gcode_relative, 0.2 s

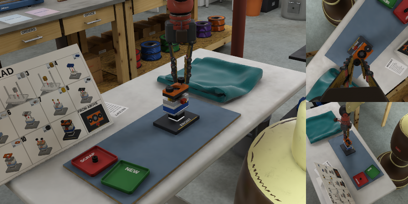R 549 -327 171, 1 0 -100, 80 59 1, 23. Camera 4 551 631, 53 -70 -47, -81 -58 -6

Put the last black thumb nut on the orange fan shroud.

G91 G1 X-0.1 Y0.0 Z-3.5 A0.0 B0.0 C0.0 S17.3
